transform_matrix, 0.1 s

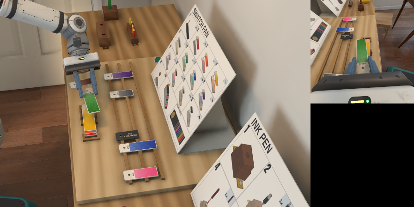R 541 62 84, 30 -69 -66, -92 -38 -2, 35. Camera 861 -1154 1003, -7 79 -61, 100 9 0
matrix: 0.241 -0.924 0.298 0.541 -0.616 -0.383 -0.689 0.062 0.750 -0.017 -0.661 0.084; gripper: 0.035

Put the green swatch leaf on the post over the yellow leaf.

matrix: 0.185 -0.956 0.228 0.538 -0.630 -0.293 -0.719 0.046 0.754 -0.011 -0.657 0.081; gripper: 0.025
